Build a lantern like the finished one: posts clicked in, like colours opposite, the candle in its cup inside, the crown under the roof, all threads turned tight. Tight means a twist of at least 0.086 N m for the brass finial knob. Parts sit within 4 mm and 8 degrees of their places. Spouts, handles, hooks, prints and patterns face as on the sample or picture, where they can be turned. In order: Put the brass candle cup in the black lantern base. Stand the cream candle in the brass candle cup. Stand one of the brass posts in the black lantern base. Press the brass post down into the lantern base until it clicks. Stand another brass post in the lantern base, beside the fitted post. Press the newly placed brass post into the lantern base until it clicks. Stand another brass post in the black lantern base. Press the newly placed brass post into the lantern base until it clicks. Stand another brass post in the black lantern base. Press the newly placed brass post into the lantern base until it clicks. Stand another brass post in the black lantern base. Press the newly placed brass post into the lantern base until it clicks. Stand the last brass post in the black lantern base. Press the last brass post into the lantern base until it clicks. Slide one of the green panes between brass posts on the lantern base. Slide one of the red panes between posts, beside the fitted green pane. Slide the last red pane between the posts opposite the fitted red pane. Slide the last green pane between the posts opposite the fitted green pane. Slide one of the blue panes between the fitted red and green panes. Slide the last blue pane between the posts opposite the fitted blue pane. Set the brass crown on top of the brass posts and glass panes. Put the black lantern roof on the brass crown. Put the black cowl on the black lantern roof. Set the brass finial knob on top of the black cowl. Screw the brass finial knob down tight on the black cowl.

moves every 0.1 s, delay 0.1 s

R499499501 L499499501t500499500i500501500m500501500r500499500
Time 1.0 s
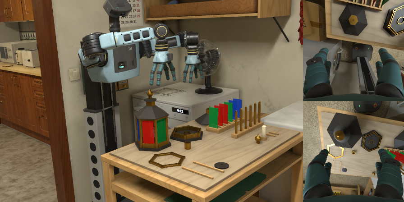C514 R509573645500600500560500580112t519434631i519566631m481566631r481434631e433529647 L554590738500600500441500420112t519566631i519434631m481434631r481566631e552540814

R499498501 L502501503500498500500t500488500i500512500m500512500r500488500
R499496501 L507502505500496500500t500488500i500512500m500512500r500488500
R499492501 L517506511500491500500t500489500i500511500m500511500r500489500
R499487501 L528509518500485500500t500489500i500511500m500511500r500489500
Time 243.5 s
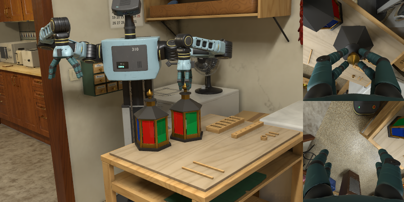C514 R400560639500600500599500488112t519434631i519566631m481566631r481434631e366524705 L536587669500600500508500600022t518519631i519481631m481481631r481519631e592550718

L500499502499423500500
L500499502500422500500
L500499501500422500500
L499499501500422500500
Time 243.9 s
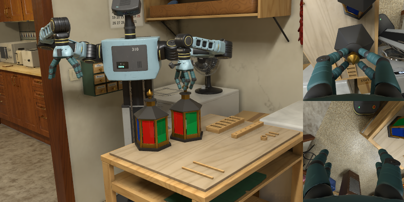C514 R400560639500600500599500488112t519434631i519566631m481566631r481434631e366524705 L536587669500600500427500569021t518519631i519481631m481481631r481519631e592550718

L499500501500422500500
L499500501500422500500
L500500501500422500500e501498500
L500499502500422500500
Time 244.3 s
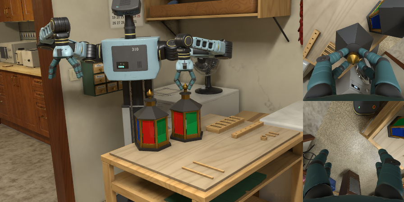C514 R400560639500600500599500488112t519434631i519566631m481566631r481434631e366524705 L536587669500600500401500486021t518519631i519481631m481481631r481519631e592550718

L500499502500422500500
L500499502500423500500
L500500501500423500500
L500500501500422500500
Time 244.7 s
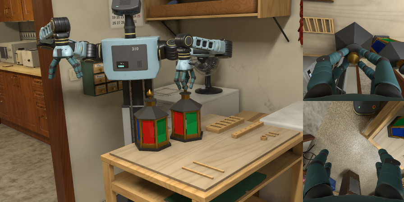C514 R400560639500600500599500488112t519434631i519566631m481566631r481434631e365523705 L536587669500600500440500420021t518519631i519481631m481481631r481519631e592549718

L499500501500422500500
L499499501500422500500
L499499501500422500500
L500499501500422500500
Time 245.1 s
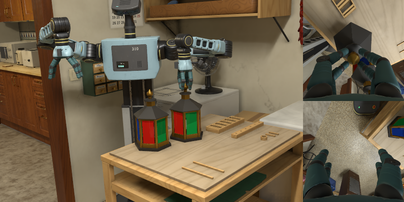C514 R400560639500600500599500488112t519434631i519566631m481566631r481434631e365523705 L536587669500600500525500403021t518519631i519481631m481481631r481519631e592549718

L500500501500422500500
L500500502500422500500
L500500502500422500500
L500499502500423500500
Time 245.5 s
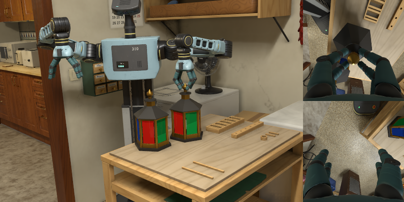C514 R400560639500600500599500488112t519434631i519566631m481566631r481434631e365523705 L536587669500600500595500470021t518519631i519481631m481481631r481519631e592550718

L500499501500436500500
L499499501500460501500
L499499501500481501500
hold
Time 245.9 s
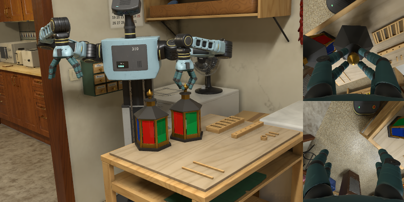C514 R400560639500600500599500488112t519434631i519566631m481566631r481434631e365523705 L536587669500600500594500535021t518519631i519481631m481481631r481519631e592550718

hold
L500500501
Lt500496500i500504500m500504500r500495500
L500500501500502500500
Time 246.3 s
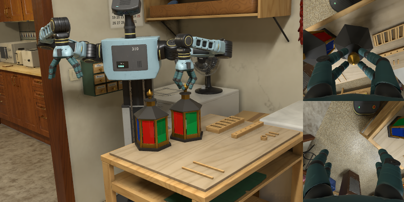C514 R400560639500600500599500488112t519434631i519566631m481566631r481434631e365523705 L536587669500600500593500538021t518519631i519481631m481481631r481518631e592550718

L500499501500503499500t500496500i500504500m500504500r500495500
L500500501500508499500t500496500i500504500m500504500r500495500
L500500501500515500500t500496500i500504500m500504500r500495500
L500501502500530500500t500496500i500504500m500504500r500495500
